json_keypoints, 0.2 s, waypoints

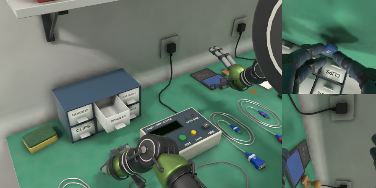R 599 -220 147, 98 0 -18, 18 0 98, 126, tips 0 -75 146, 12 74 147, -12 74 147. L 503 250 31, 75 -15 -64, -6 96 -28, 10, tips 0 14 145, 12 -15 147, -12 -10 145. Camera 8 461 655, 69 -42 -59, -52 -85 0
{"right": {"points": [481.0, -220.4, 168.6, 585.8, -220.3, 75.0, 612.2, -220.2, 218.6], "thumb": [0.0, -74.9, 145.6], "index": [11.5, 73.7, 146.7], "middle": [-11.5, 73.7, 146.7]}, "left": {"points": [413.4, 267.4, 107.8, 502.7, 263.9, 26.3, 504.3, 235.7, 34.7], "thumb": [0.0, 14.0, 145.1], "index": [11.5, -15.2, 147.2], "middle": [-11.5, -10.0, 145.5]}}

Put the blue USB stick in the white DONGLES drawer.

{"right": {"points": [480.8, -220.3, 168.7, 585.6, -220.2, 75.2, 612.0, -220.2, 218.8], "thumb": [0.0, -74.8, 145.6], "index": [11.5, 73.6, 146.8], "middle": [-11.5, 73.6, 146.8]}, "left": {"points": [413.0, 267.1, 128.3, 502.4, 259.1, 48.0, 503.5, 239.9, 53.7], "thumb": [0.0, 11.5, 144.3], "index": [11.5, -11.7, 145.9], "middle": [-11.5, -9.9, 145.5]}}
